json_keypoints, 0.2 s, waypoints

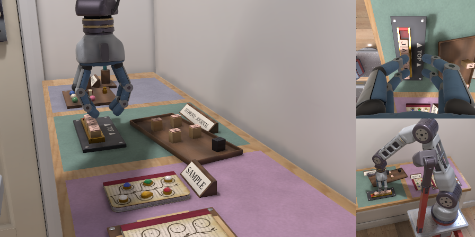R 602 344 59, 0 0 -100, 100 3 0, 27, tips 18 -21 147, 18 21 146, -18 21 147, -18 -21 147. Camera 488 -463 288, 31 90 -30, 95 -33 -1
{"arm": {"points": [602.8, 344.9, 179.0, 579.0, 343.8, 59.1, 625.6, 345.2, 58.9], "thumb": [18.5, -21.4, 146.6], "index": [18.4, 21.3, 146.4], "middle": [-18.4, 21.3, 146.7], "ring": [-18.4, -21.1, 146.7]}}

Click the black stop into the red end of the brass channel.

{"arm": {"points": [647.1, 299.3, 180.4, 623.5, 297.0, 60.5, 669.9, 300.9, 60.4], "index": [18.4, 21.4, 146.1], "middle": [-18.4, 20.7, 146.8], "ring": [-18.4, -20.5, 147.1]}}
